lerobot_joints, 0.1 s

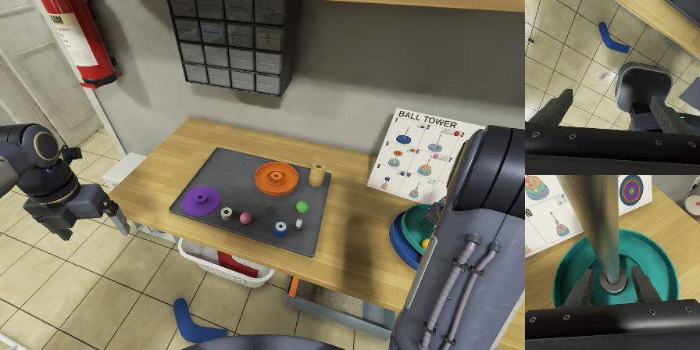R joints -19 29 -66 115 -30 -4 46, 430 -525 113, 43 -51 -74, -76 -65 0, 52. L joints 7 -6 -4 105 -20 77 -3, 327 353 250, 0 0 -100, 9 -100 0, 110. Torso joints 495. Base. Head 0 45. Camera 53 0 691, 71 0 -71, 0 -100 0
{"right_j1.pos": -18.9, "right_j2.pos": 29.3, "right_j3.pos": -66.2, "right_j4.pos": 115.5, "right_j5.pos": -30.5, "right_j6.pos": -4.2, "right_j7.pos": 45.5, "right_grip.pos": 48, "left_j1.pos": 7.5, "left_j2.pos": -6.0, "left_j3.pos": -4.5, "left_j4.pos": 105.4, "left_j5.pos": -20.4, "left_j6.pos": 77.2, "left_j7.pos": -2.5, "left_grip.pos": 100, "t1.pos": 495.1, "forward.pos": 0.0, "left.pos": 0.0, "turn_left.pos": 0.0, "pan.pos": -0.2, "tilt.pos": 44.9}

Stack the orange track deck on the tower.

{"right_j1.pos": -20.4, "right_j2.pos": 28.8, "right_j3.pos": -67.4, "right_j4.pos": 116.0, "right_j5.pos": -30.4, "right_j6.pos": -3.8, "right_j7.pos": 45.4, "right_grip.pos": 48, "left_j1.pos": 7.5, "left_j2.pos": -6.0, "left_j3.pos": -4.5, "left_j4.pos": 105.4, "left_j5.pos": -20.4, "left_j6.pos": 77.2, "left_j7.pos": -2.5, "left_grip.pos": 100, "t1.pos": 495.1, "forward.pos": 0.1, "left.pos": 0.1, "turn_left.pos": 0.0, "pan.pos": -0.1, "tilt.pos": 44.9}
